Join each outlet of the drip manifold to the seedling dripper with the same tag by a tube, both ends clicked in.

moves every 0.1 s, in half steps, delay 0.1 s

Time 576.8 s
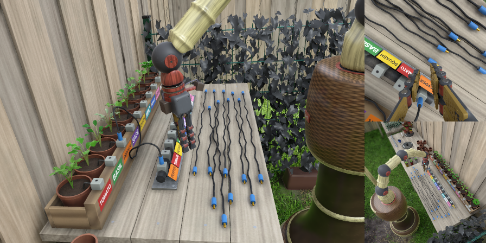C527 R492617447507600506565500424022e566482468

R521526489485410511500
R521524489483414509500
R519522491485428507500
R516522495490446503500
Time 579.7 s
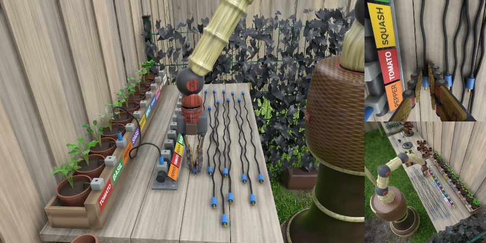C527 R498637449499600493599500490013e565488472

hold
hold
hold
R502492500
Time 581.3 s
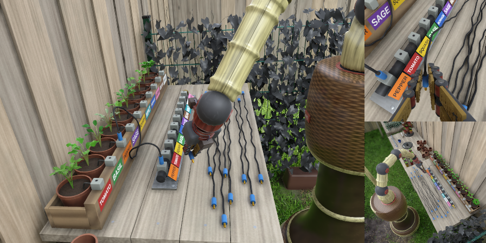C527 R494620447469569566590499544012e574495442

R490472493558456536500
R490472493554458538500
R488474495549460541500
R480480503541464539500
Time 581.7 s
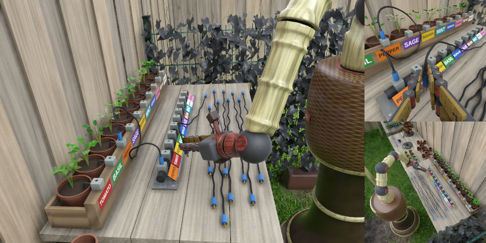C527 R491615446435529570573499568012e580507434

R471486514530472532500
R462492527519482521500
R455500539509490511500
R455502541504496504500
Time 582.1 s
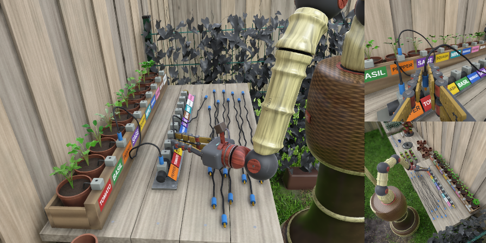C527 R483613450423506563563498578012e576516437

R462502535502498502500
R472500526
R485498517
R493498510
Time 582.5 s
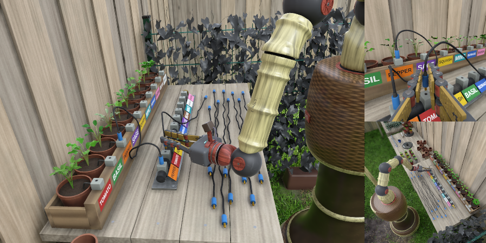C527 R476614455422505562562498578012e572519441

hold
hold
hold
R504502502
R504508502
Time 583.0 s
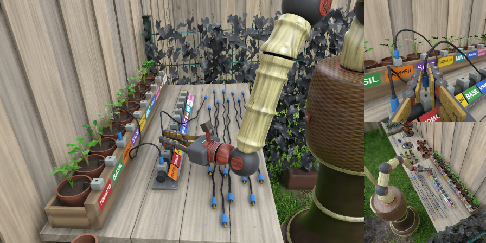C527 R476615456422505562562498578012e572519441

R504516500
R504520500498500498500
R504520502
R504512504
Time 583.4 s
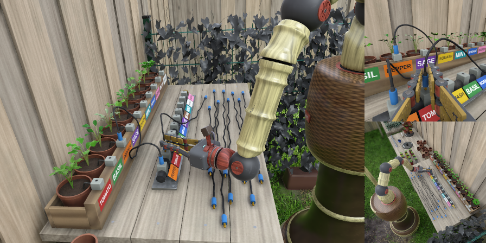C527 R476619456422506562562498578012e571522441

R504510504
hold
Re506510504
hold
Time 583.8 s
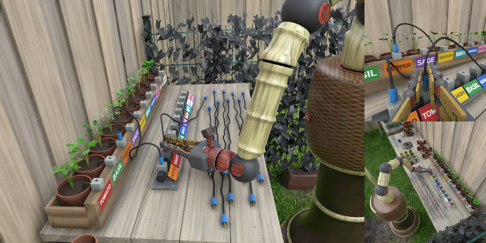C527 R476619456422505562562498578012e571524441

hold
R506514504498500496500
R506522506498500494500
R508530507
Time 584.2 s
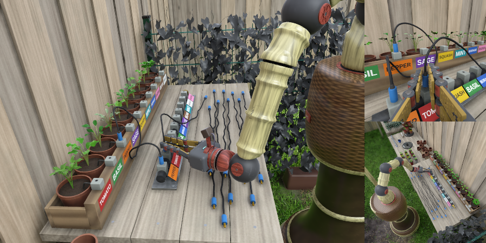C527 R476620456422506562563498578012e571524441

R507536509497500492500
R507530509
hold
hold
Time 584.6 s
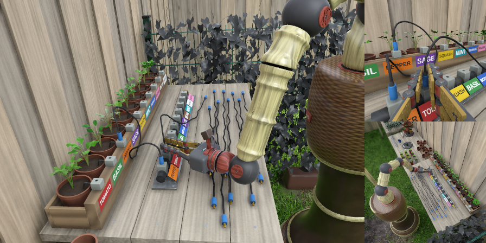C527 R476621456422506563563498578012e571526441

R507528509
R506514506498500496500
R504502502500500498500
R502496502500500500500
R502492500
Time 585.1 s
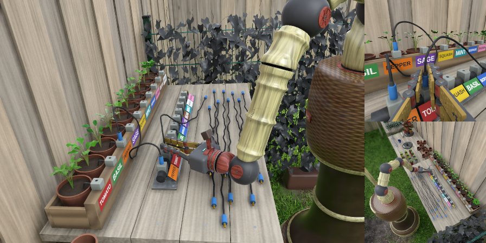C527 R476621456422505563563498578012e571526441

hold
R502494502
R502496502
hold
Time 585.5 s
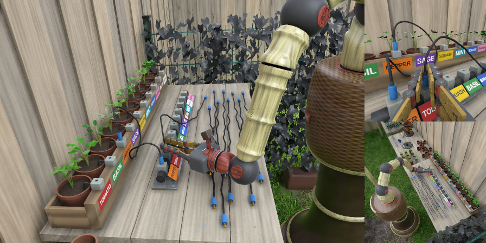C527 R476621456422505563563498578012e571525441

hold
R502496502500500500510
hold
hold
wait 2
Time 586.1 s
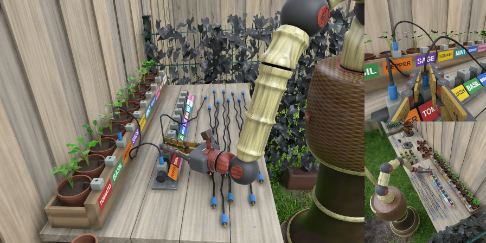C527 R476621456422505563563498578022e571525441

hold
R506494498
R512490495
R523482486
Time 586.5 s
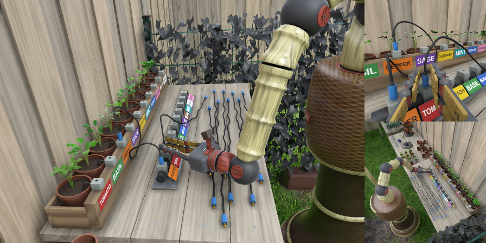C527 R477621455422505563563498578022e572524440

R536470476498500500500
R546458477496508496500
R549450489491520491500
R543454515483538485500
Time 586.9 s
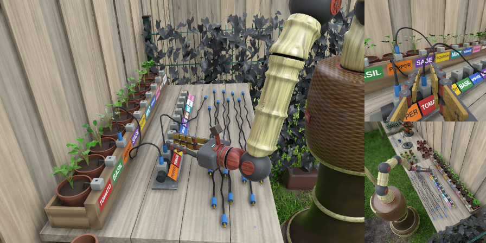C527 R485613451426510567567498574022e577515437

R535464544473556480500
R528474566465570478500
R523482580457580479500
R522484586451584483500
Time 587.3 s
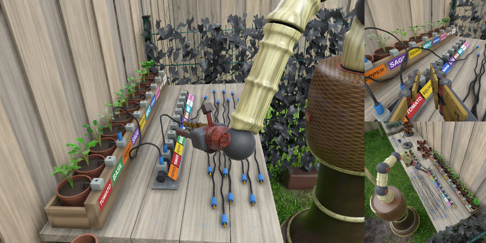C527 R492608463465536587593500537022e572503441

R522484588449584488500
R522482586448584498500
R522482584447584506500
R520480584449584515500
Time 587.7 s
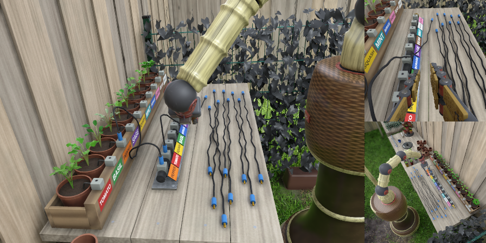C527 R496606480515568572598501479022e562493460

R520482584453584519500
R518484587458584525500
R518488595466586528500
R521494608474586528500
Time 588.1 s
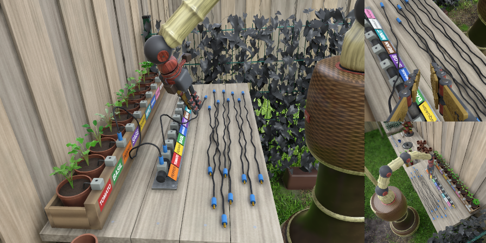C527 R500603498534589532568501426022e563482485

R522502618482588525500
R524508626491588521500
R525512632497588518500
R525512634499586516500
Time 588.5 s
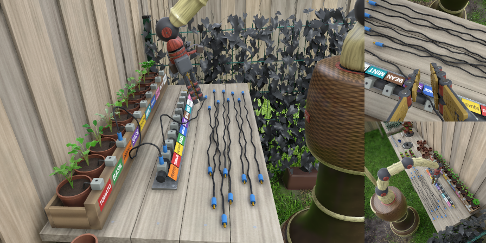C527 R504606524529596503510500400022e568477508

R525514636501586516500
R525514636505588516500
R525514636509588517500
R525514632511586515500
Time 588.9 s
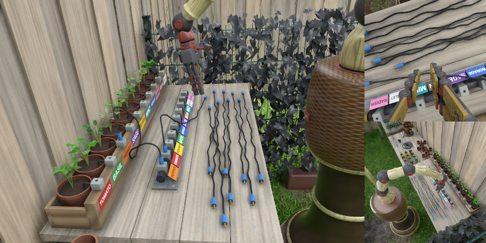C527 R509609553515598490448499415022e575476526

R523516628513586513500
R522522622515588509500
R520528614518588507500
R519534604518586505500
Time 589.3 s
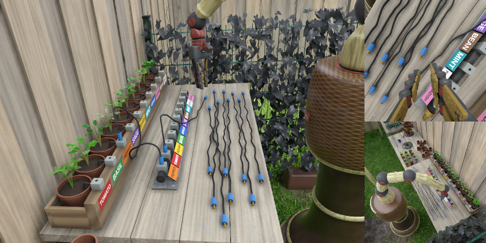C527 R514614579502600494407500463022e580479539

R518538591518582503500
R513538577518572501500
R510536559514558499500
R507526539510538499500
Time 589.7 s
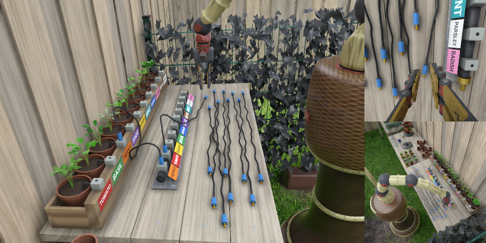C527 R517623597501600504401500516022e580485546

R505516516508520499500
R502506504
hold
hold
